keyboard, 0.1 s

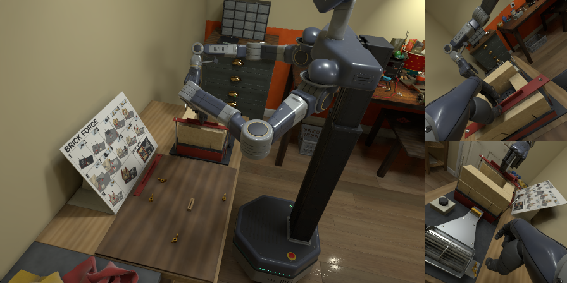R -36 702 1355, 6 100 -1, -20 0 -98, 29, tips 15 17 124, 15 77 126, 6 44 74, -10 41 66, -21 39 60. L 8 637 1010, 4 99 13, -24 13 -96, 0, tips 15 -40 123, 24 -55 125, 7 -54 125, -10 -43 56, -22 -42 51. Base. Camera 832, 5 59 80, 100 -8 0

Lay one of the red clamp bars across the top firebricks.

R> x1 L> a1
